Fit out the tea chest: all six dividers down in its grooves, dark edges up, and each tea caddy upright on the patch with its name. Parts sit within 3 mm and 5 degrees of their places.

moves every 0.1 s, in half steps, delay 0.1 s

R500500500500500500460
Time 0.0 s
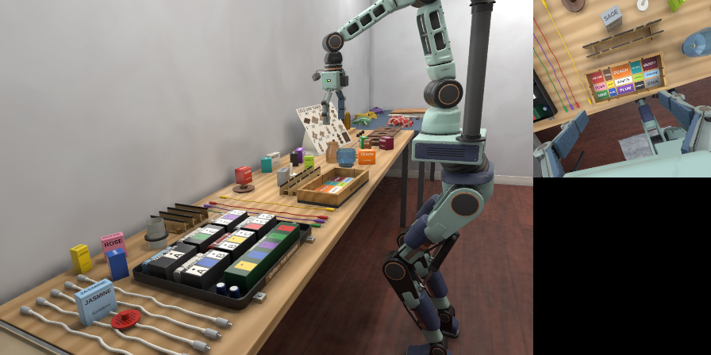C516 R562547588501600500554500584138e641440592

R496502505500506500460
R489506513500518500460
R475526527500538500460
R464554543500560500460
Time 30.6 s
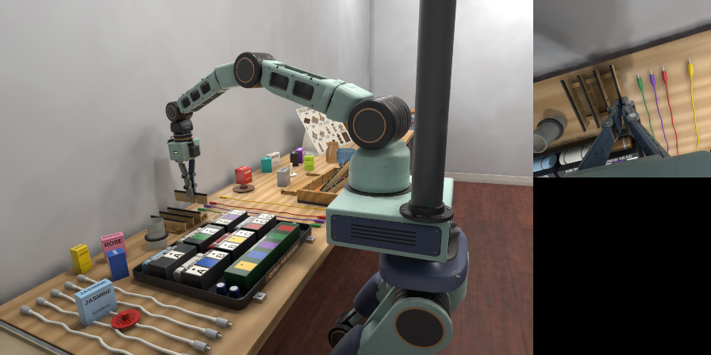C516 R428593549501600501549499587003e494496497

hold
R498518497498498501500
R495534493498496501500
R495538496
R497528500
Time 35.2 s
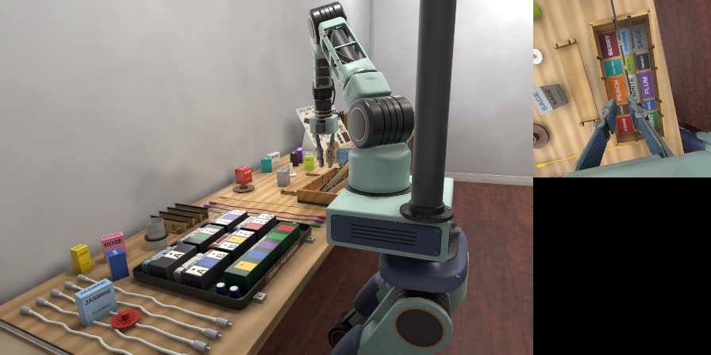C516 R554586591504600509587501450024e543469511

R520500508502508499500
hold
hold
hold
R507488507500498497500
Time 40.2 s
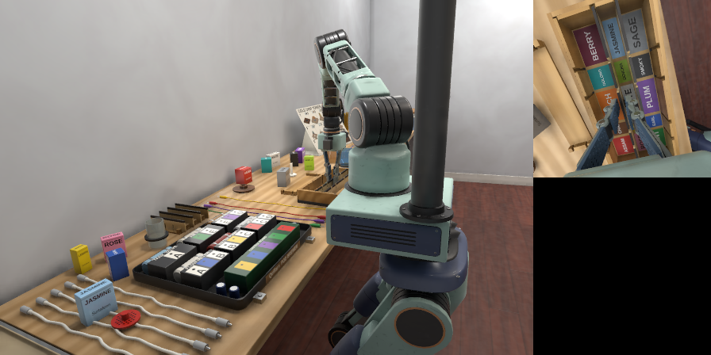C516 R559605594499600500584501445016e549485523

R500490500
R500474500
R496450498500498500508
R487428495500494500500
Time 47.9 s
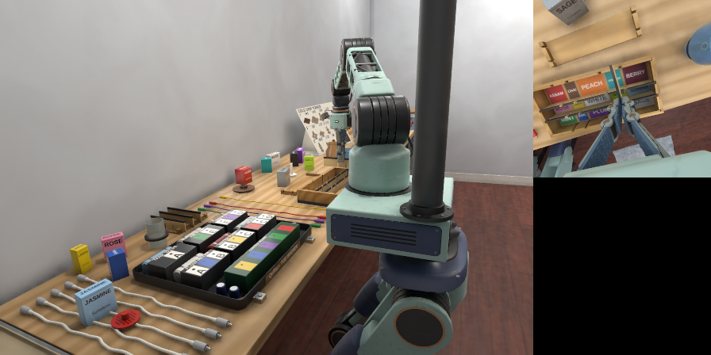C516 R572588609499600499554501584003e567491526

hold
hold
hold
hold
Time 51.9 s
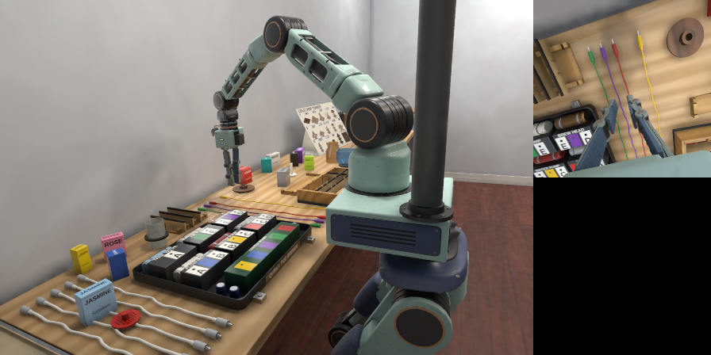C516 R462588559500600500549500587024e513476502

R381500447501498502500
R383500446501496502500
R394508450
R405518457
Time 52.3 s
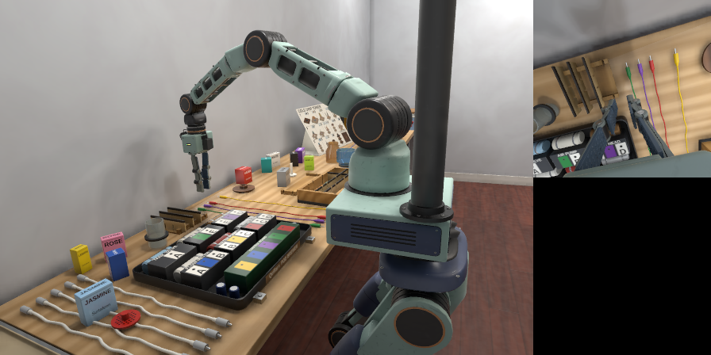C516 R436588548500600500548500588024e499485497

R428526468
R456532480
R483522493
R494508499
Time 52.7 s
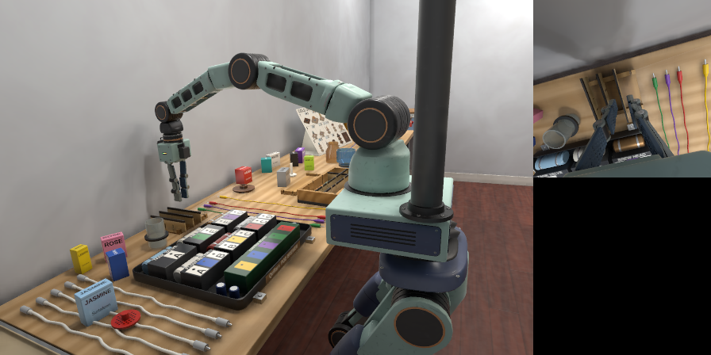C516 R420593540500600500548500588024e490498494

hold
hold
R501514502500498500500
R501528502
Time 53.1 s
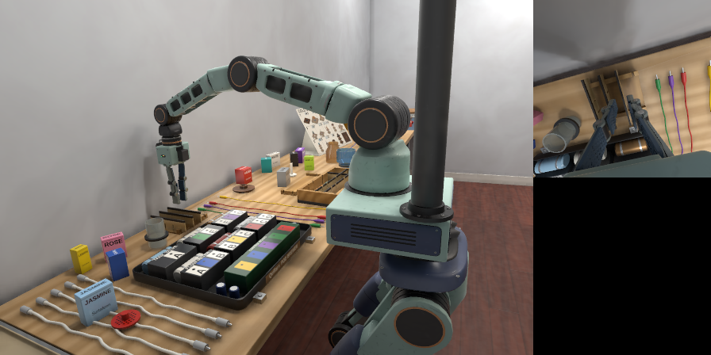C516 R420594540500600500548500588024e490499494

R501540502
R501540502
R501536502
R500526500500500500476
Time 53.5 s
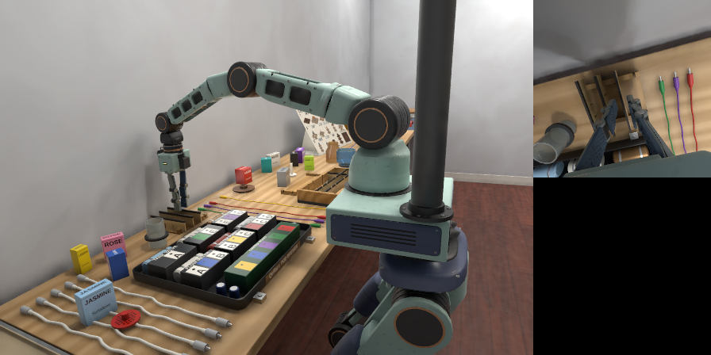C516 R420602541500600500547500588024e489503495

R500512500
R500504500
hold
hold
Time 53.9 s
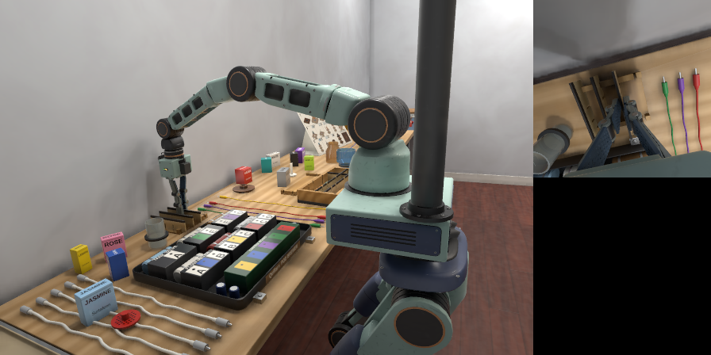C516 R420605541500600500547500588004e488505495

hold
R500496500
R500484500
R500464500
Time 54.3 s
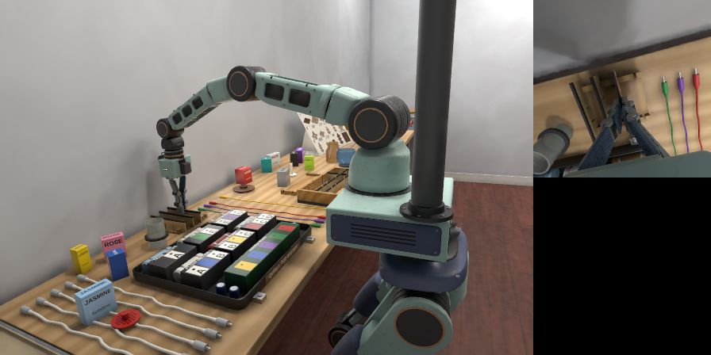C516 R420605541500600500547500588003e488504495

R502432499
R506410501499502498500
R520412508499512498500
R539434517500524500500
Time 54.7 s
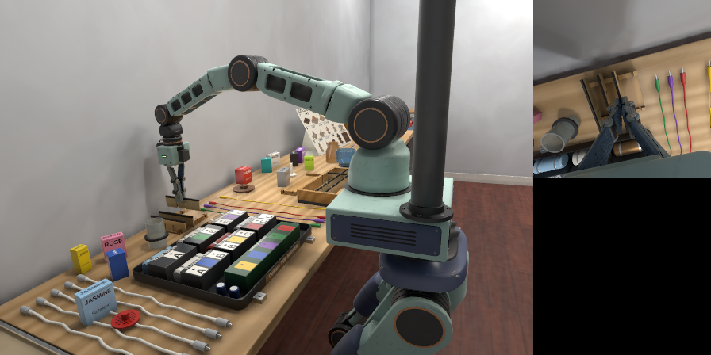C516 R420592541500600500547500588003e490497494

R569462527500542500500
R593488537497558500500
R608500546497568500500
R615500548500572500500
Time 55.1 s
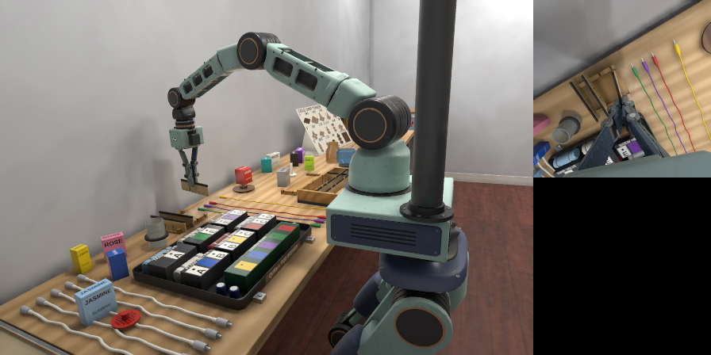C516 R434583546500600500572500570003e498483494

R620498548500574500500
R620498548499576498500
R618500549499574498500
R618500549499574498500
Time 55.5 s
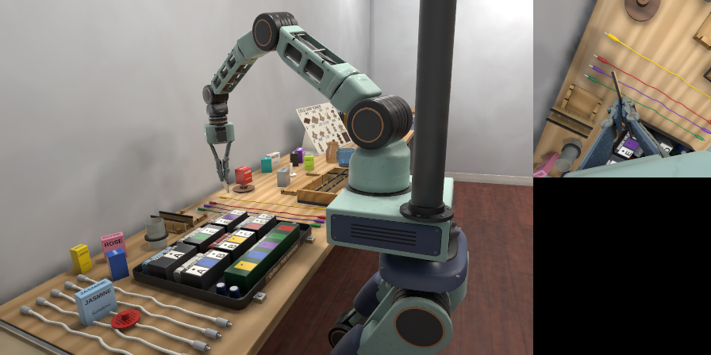C516 R460582556499600500598501521003e509473495

R618500549502574499500
R621500549502574499500
R618500549500574500500
R618500549500574500500
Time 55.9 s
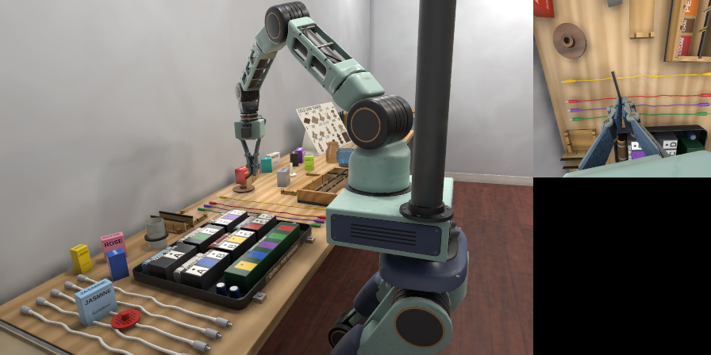C516 R486583567499600500594501465003e517468497

R618500549499574498500
R620500548499574498500
R620500548502574499500
R618500549502574499500
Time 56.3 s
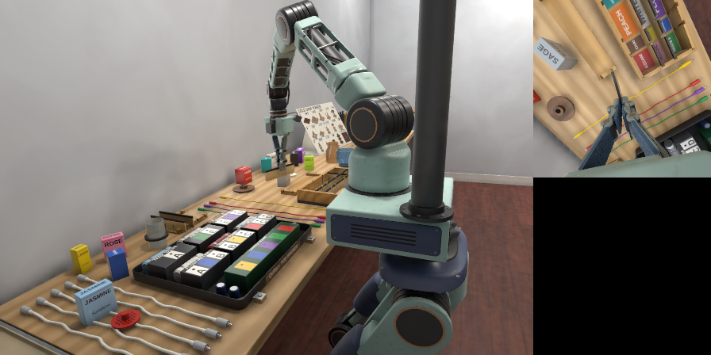C516 R512583577499600500560500420003e523469502

R617500547502574499500
R621500549502574499500
R620500548502574499500
R618502549500574500500
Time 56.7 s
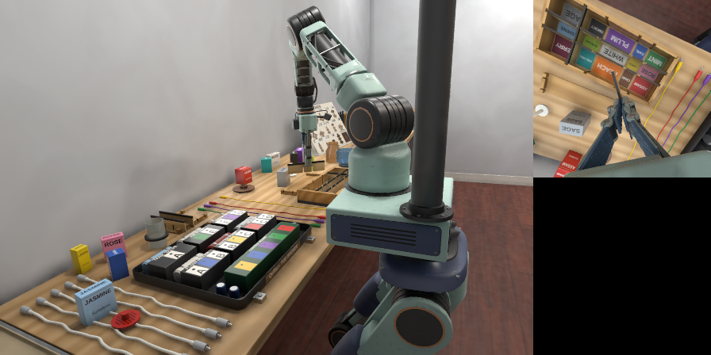C516 R538583587500600500508500400003e530473509

R607514544501568502500
R597526539502560499500
R570534529502544499500
R542536517502528499500
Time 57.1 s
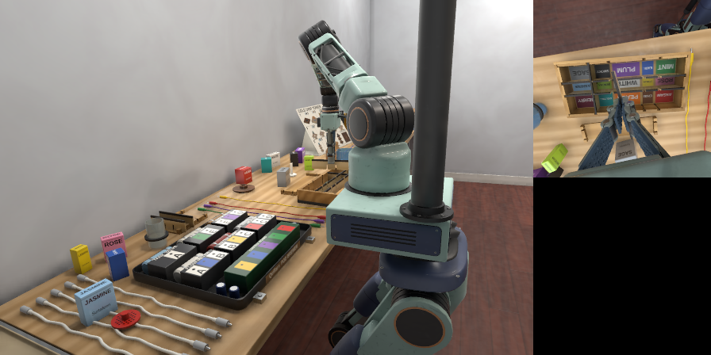C516 R561585597500600500458500409003e539482519

R520522508502512499500
hold
hold
hold
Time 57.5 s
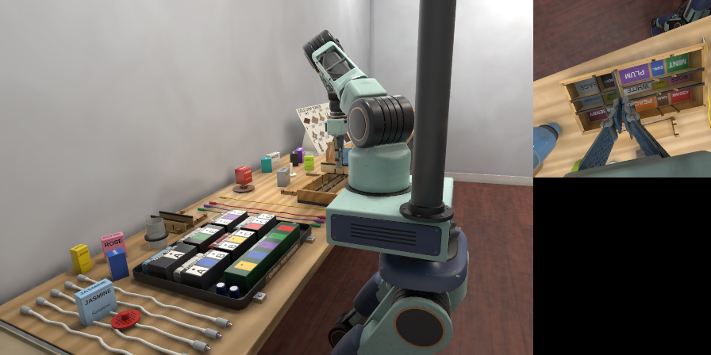C516 R567590599500600500446500416003e541487522

R500514500500502503500
R500528497
R502538499
R500538500
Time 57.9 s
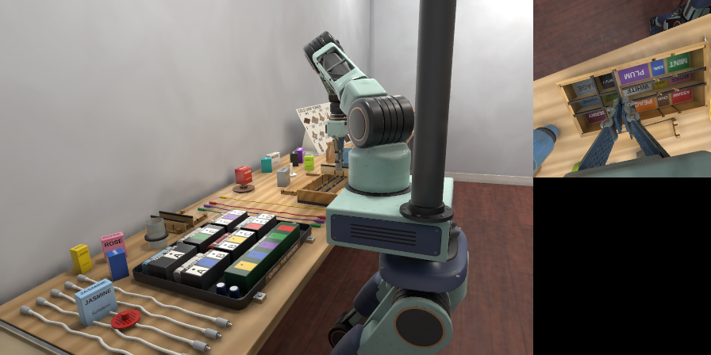C516 R567593599499600500446500416003e542488523

R497540500
R498540501
R498528501
R498518501500500500510
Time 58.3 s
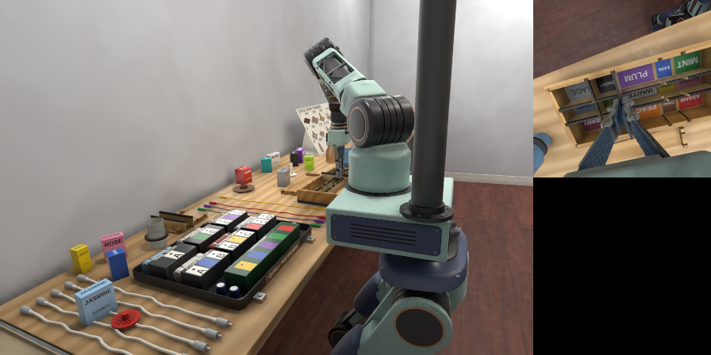C516 R567602599499600500445500416003e542492525

hold
R500502500
hold
R502496499
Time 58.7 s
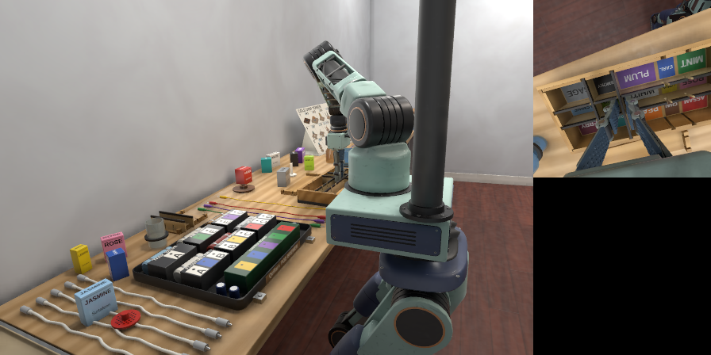C516 R567604599499600500445500416016e542493525

R500482500
R499464498500500500508
R492440496500496500500
R481426491500488500500
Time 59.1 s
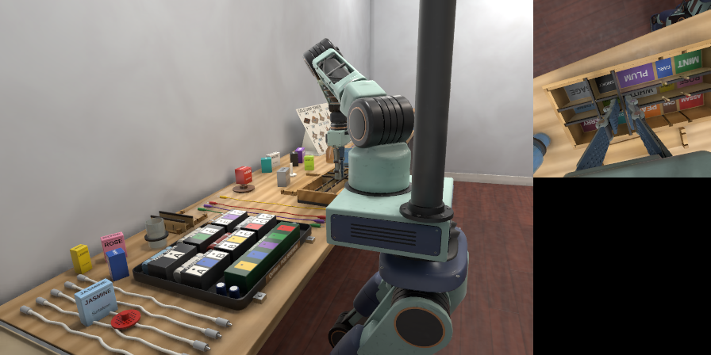C516 R567600599499600500445500416016e542491524

R456444480500472500500
R428472468498456501500
R401492457497442500500
R389498451499434498500
